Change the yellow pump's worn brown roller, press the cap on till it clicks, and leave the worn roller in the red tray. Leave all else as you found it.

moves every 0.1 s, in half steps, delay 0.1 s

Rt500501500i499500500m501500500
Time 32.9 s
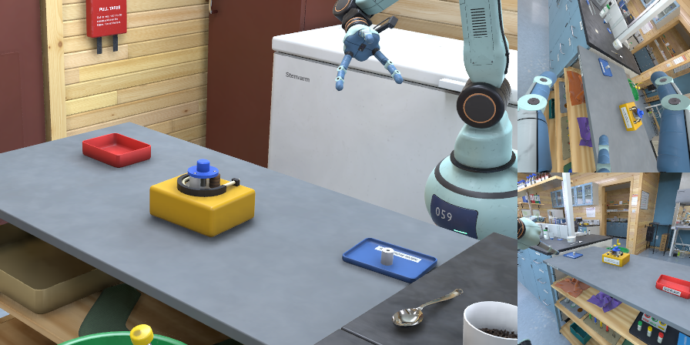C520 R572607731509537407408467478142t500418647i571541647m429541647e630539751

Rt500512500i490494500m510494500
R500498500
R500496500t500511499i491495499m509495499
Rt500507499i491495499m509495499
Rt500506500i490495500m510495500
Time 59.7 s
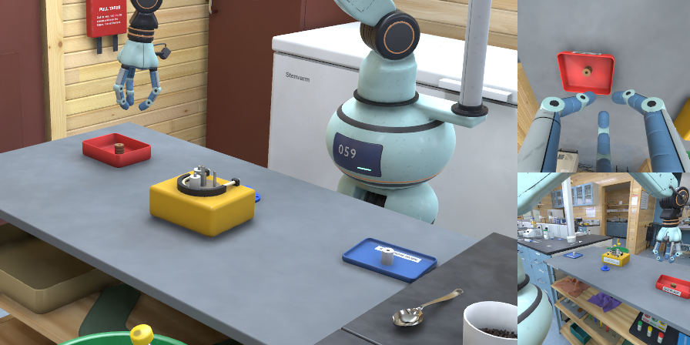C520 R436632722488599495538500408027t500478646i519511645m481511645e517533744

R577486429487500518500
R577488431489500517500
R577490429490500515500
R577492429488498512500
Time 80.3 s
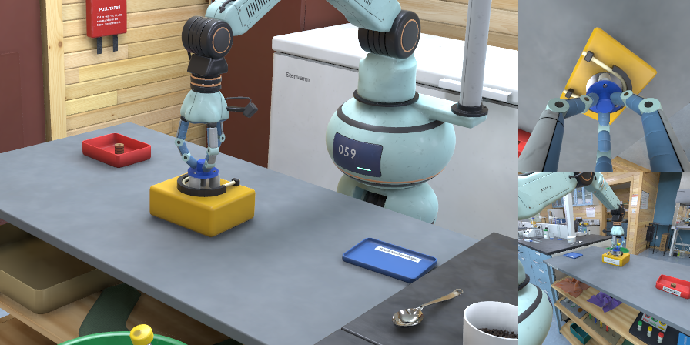C520 R479639644500600500442500419019t500483646i517510646m486509646e533544704

Rt500515493i481489489m519489489
R502496500t500505498i493496497m507496497
R502498500t500499500i501501500m499501500
R500500500t500497500i503502500m497502500
Rt500495499i504503499m496503499
Rt500482500i515509500m484509500
R502498500t500482500
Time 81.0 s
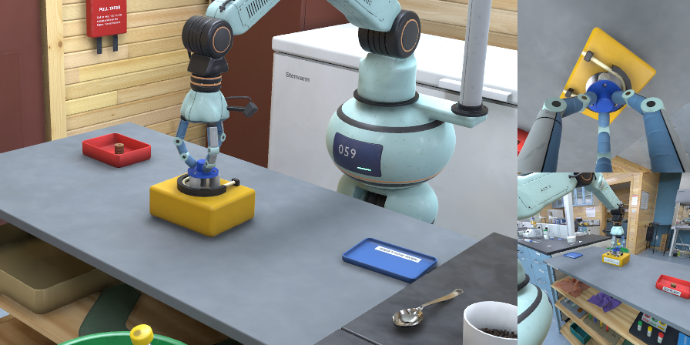C520 R479639644499600500442500419028t500478646i520512646m482511646e533544704

R502482500i511506501
R502460502t500497500i503501500m495502500
R509436509495500503500t500489500i510505500m489506500
R517422521491500509500
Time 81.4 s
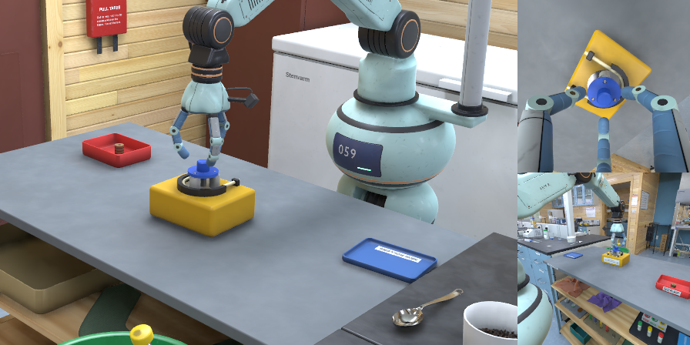C520 R480633644499600500442499419059t500462646i532519646m468518646e534542705

R531424535483500516500
R543440549477500521500
R549452554474500522500
R548458556474500522500
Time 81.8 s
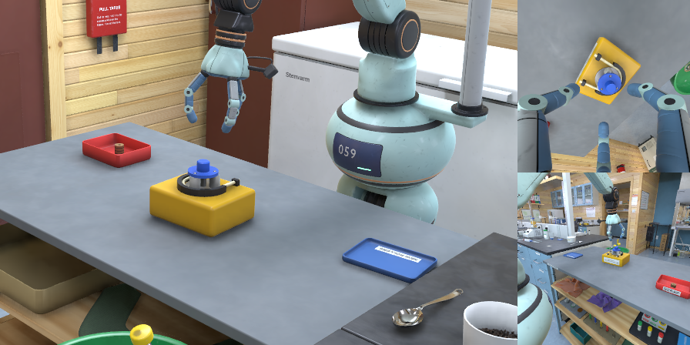C520 R487618652486598485443479420079t500452646i541523646m459524646e546522718

R545466551477500521500
R542470547479500519500
R531478535484500514500
R521486523491500509500
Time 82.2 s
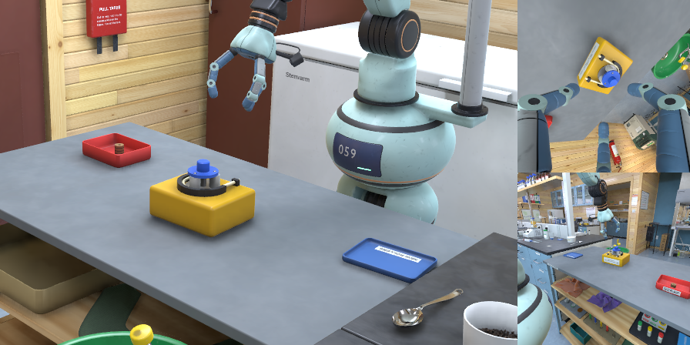C520 R496610663471590468449457426079t500452646i541524646m459524646e561506735

R508494511
R502498502
R500500500500500500500
hold
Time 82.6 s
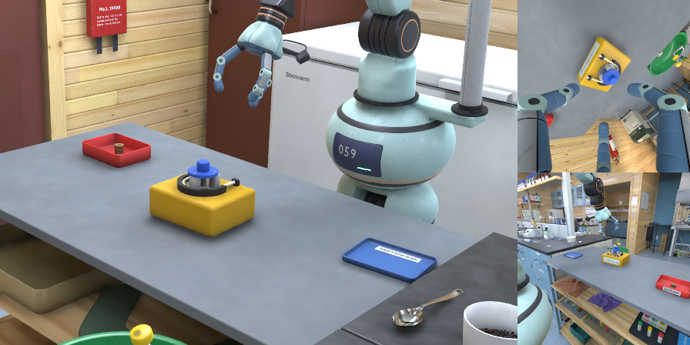C520 R498609665468588465450453427079t500452646i541524646m459524646e565504740

R500500500
hold
hold
R498500498
hold
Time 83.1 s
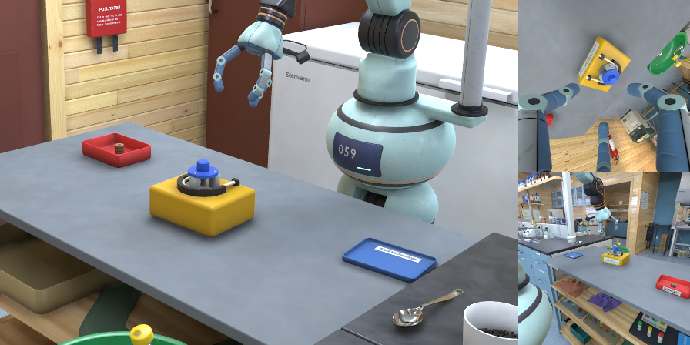C520 R498609665468588465450453427079t500452646i541524646m459524646e565504740

R498500500
hold
hold
hold
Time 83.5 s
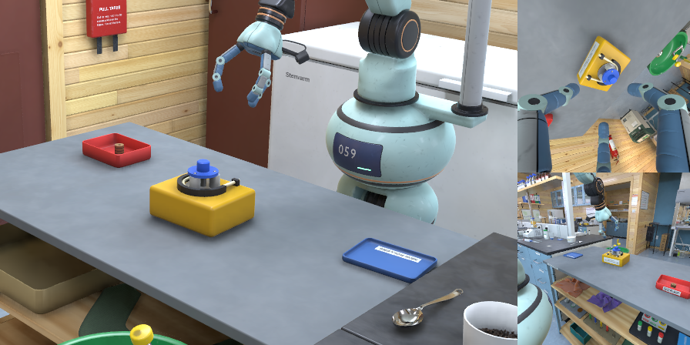C520 R497609664468588465450453427079t500452646i541524646m459524646e565504739

hold
hold
hold
hold
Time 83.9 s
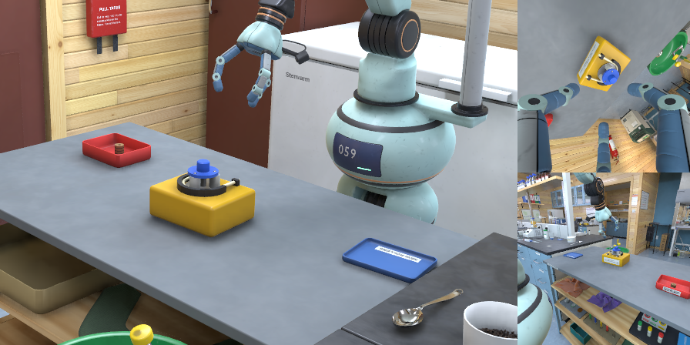C520 R497609664468588465450453427079t500452646i541524646m459524646e565504739

done
